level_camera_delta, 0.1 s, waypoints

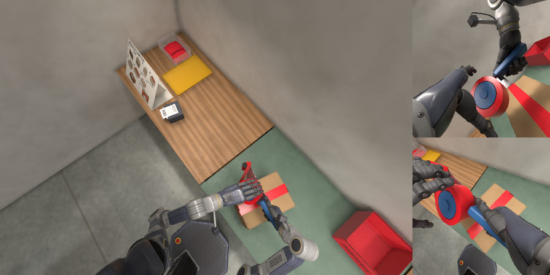R 198 928 -36, -70 71 3, 51 47 72, 0, tips 68 96 77, 22 47 82, 5 40 74, -12 40 69, -29 46 64. L 135 882 50, 55 79 28, -78 60 -17, 96, tips 15 34 109, 21 -127 109, 4 -127 111, -13 -127 107, -30 -123 86. Base. Camera 1266, -4 94 33, 100 4 0

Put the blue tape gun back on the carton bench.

R500498500501500500500t497500502i500499496m500501495r500500497l500500499 L514521507500500500500t500499500i500500500m500500500r500500500l500500499 B500499500
